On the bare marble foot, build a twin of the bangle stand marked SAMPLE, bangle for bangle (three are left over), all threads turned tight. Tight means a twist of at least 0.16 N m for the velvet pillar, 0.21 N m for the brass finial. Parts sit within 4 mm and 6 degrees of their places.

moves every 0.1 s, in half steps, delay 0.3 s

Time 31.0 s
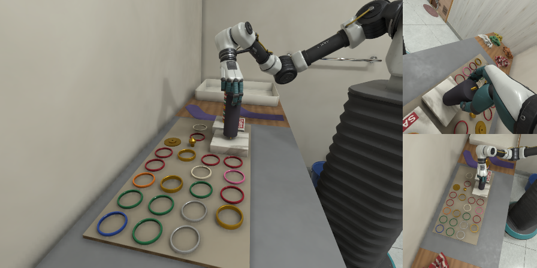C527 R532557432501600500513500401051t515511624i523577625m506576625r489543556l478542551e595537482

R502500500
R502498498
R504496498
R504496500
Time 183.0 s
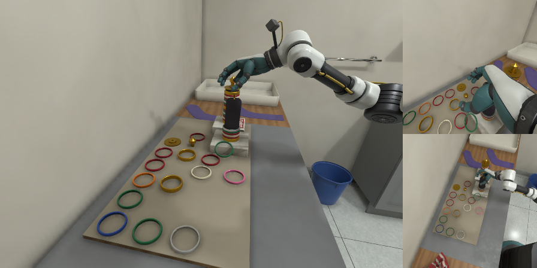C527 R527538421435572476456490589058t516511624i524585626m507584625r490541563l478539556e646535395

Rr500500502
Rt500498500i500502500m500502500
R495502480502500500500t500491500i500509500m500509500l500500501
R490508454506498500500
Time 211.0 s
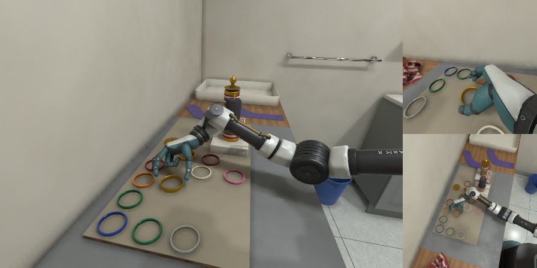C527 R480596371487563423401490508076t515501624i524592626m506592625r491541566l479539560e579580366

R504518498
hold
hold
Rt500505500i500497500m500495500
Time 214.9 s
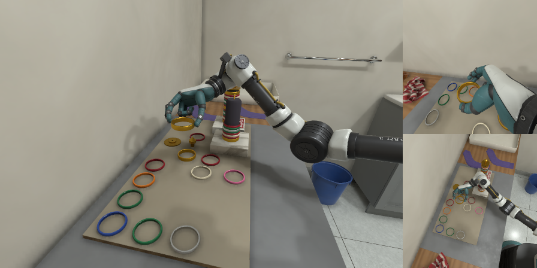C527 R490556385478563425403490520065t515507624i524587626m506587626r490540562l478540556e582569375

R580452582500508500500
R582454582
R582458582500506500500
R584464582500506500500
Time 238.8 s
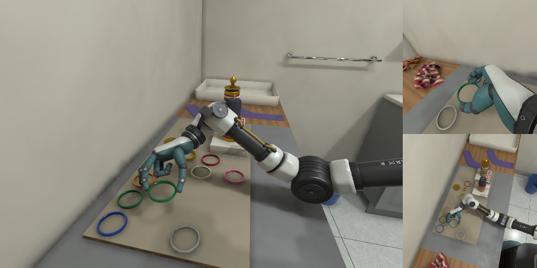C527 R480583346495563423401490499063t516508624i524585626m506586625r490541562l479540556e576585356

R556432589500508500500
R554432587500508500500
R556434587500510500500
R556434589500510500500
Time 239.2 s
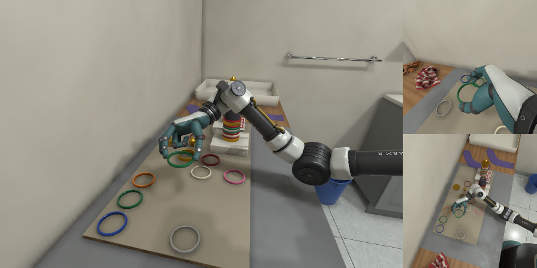C527 R490571363490563423401490504063t516508624i524585626m506586625r490541562l479540556e583582369

R556434589500510500500
R557434591500510500500
R558438589500510500500
R560438589500510500500
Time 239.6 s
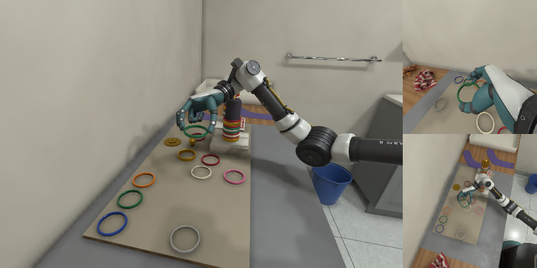C527 R499559380485563424401490510063t516508624i524585626m506586625r490541562l479540556e590574381

R562442589500510500500
R564444591500512500500
R567452593500512500500
R571458593500514500500
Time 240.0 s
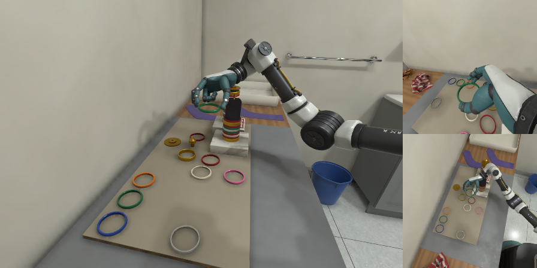C527 R509548398481563425402490517063t516508624i524585626m506586625r490541562l479540556e596564388

R572474591500514500500
R572492589502514500500
R564516571502512500500
R546538546502510500500
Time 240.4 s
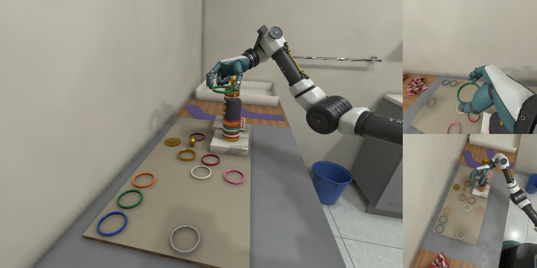C527 R522538418474562426404490526063t516508624i524585626m506586625r490541562l479540556e602551394

R527542523500508500500
R512524507
hold
hold
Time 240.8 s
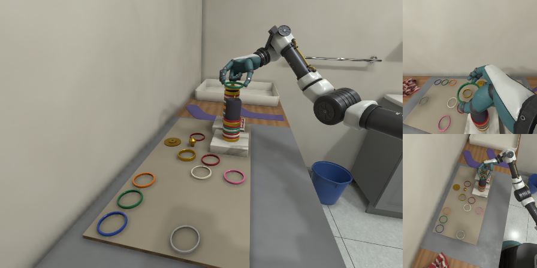C527 R532542432468563429406490533063t516508624i524585626m506586625r490541562l479540556e609552397

hold
hold
hold
hold
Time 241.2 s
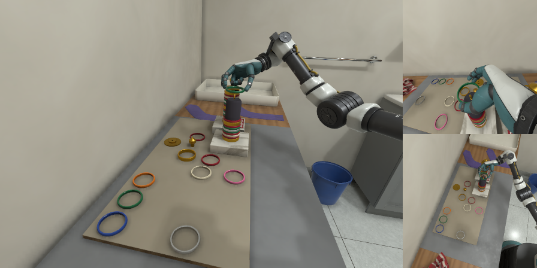C527 R533544433467563429406489534063t516508624i524585626m506586625r490541562l479540556e610553398

R502498494
hold
R504498492
R504498494
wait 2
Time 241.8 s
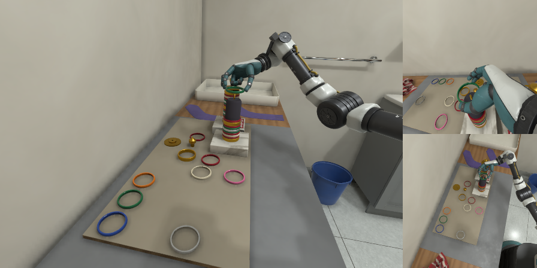C527 R533545432467563429406490534063t516508624i524585626m506586625r490541562l479540556e610553398

hold
R504512496
R506528498
R506538498
R506532498
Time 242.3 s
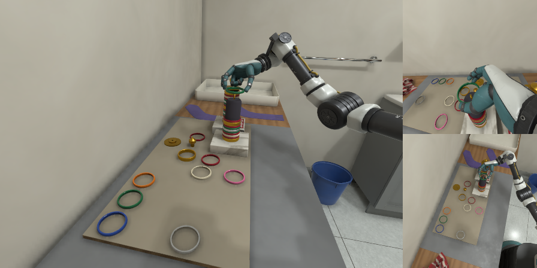C527 R533545432467563429406490534063t516508624i524585626m506586625r490541562l479540556e611554398

R504528494
R504528496
R502534496
R502540496
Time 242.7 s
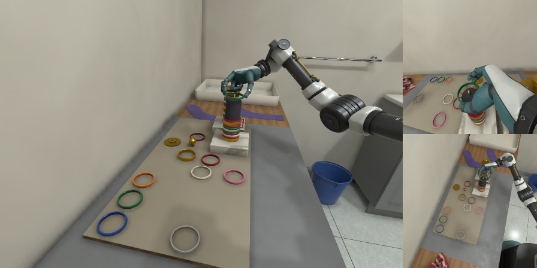C527 R533551432468563429406490534063t516508624i524585626m506586625r490541562l479540556e615556399

R502554496
R504564496
R504558496t499502500
R504540496
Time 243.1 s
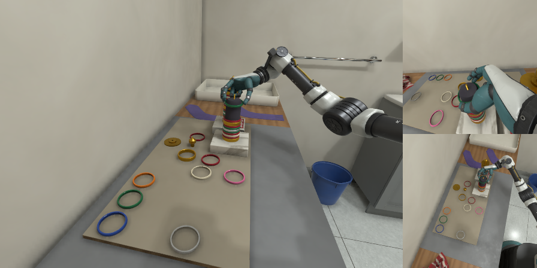C527 R533558432467563429406489534063t516508624i524585626m506586625r490541562l479540556e618559399

R504518496t499499500i500502500m501499500r500500501l500500501
Rt499494500i500505500m501503500r500500502l500500502
R504498496t499490500i500507500m500506500r500499503
Rt499491500i500506500m500506500r500500502l500500502
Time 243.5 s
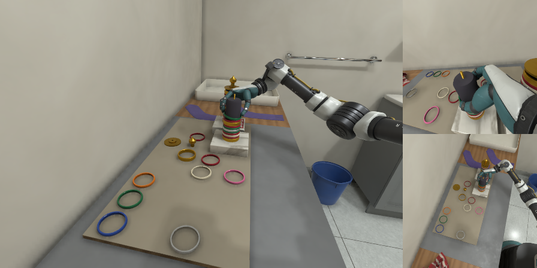C527 R533569432467562429406489534059t516511624i524585626m506586625r490541562l479540556e622563400

Rr500500502
hold
hold
hold
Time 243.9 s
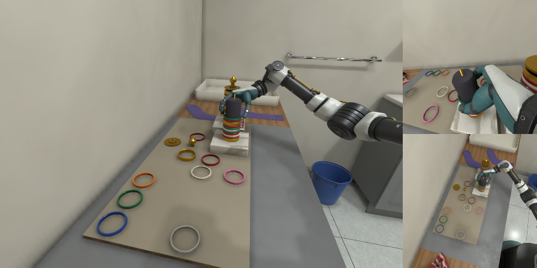C527 R533570432467563429406490534073t515503624i524591626m506591625r490540565l479539558e623563400

hold
R506472506
R509446514502498500500
R504414504502496500500
R493400482502494500500
R484392459502494500500
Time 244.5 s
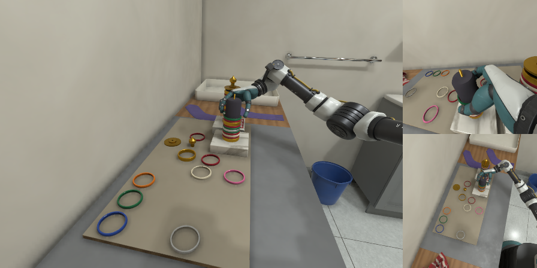C527 R534566434467563429406489534077t515501624i524592626m506593625r490540566l479539559e620561399

R479394441504492498500
R474408421504492498500
R469426405502492500500
R469460393500492500500
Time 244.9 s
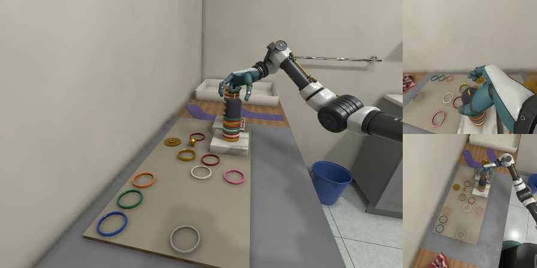C527 R531548429471564429405489530077t515501624i524592626m506593625r490540566l479539559e610555397

R470494387500492500500
R477532393498492500500
R483560401498492502500
R490582414496492502500
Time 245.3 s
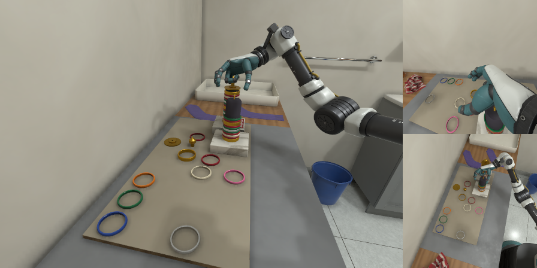C527 R526539413474565429404490525077t515501624i524592626m506593625r490540566l479539559e608557396

R494592422496494502500
R497598428496494500500
R497598428498496500500
R495586428500496500500
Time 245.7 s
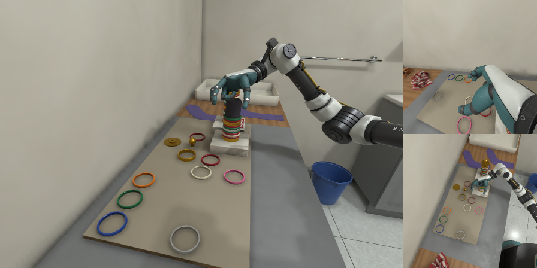C527 R523551395478564427403489520077t515501624i524592626m506593625r490540566l479539559e618566398

R493568430
R496538452500498502500
R499514478
hold
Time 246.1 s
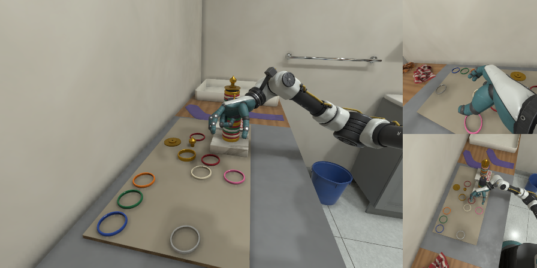C527 R522570381480563425402490517077t515501624i524592626m506593625r490540566l479539559e630572398

hold
hold
hold
hold
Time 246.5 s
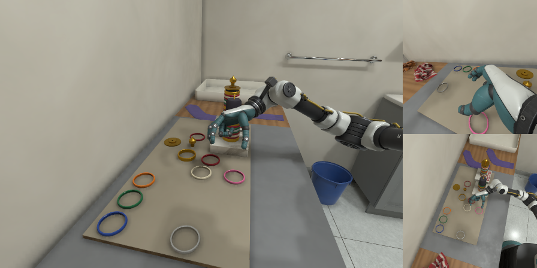C527 R521572378480563425402489517077t515501624i524592626m506593625r490540566l479539559e631573398

R500496498
hold
hold
R502496498
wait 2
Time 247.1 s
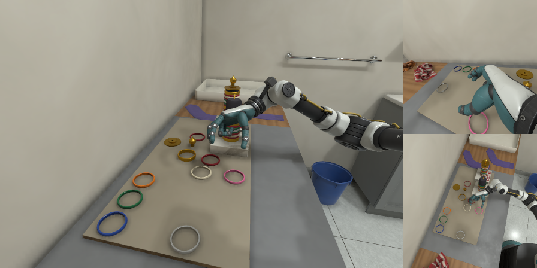C527 R521572378480563425402489517077t515501624i524592626m506593625r490540566l479539559e630573398

R502488498
R504472498e496488494
R504452498e494476490
R504438498e489466485
R504444496e485470483
R500456498e485472483
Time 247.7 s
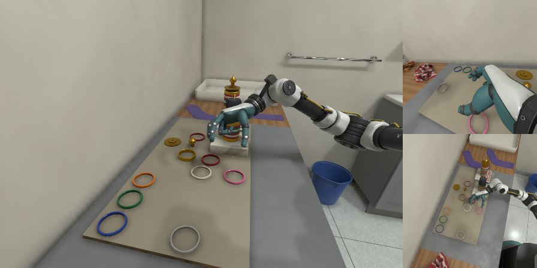C527 R521567378480563425402489517077t515501624i524592626m506593625r490540566l479539559e630571397

R498474498e489480483
R498490498
R500500498500500498500
hold
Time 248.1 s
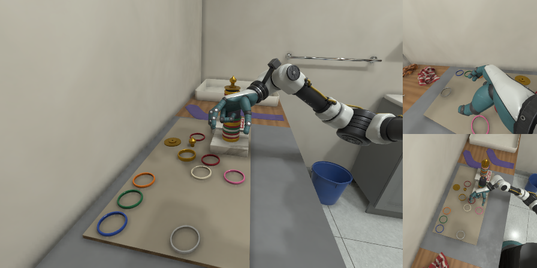C527 R522559378480563425402489517077t515501624i524592626m506593625r490540566l479539559e628566395

hold
hold
R491502474500496502500t500502500i500499500m500499500
R477514449500492500500t500505500m500498500r500500499
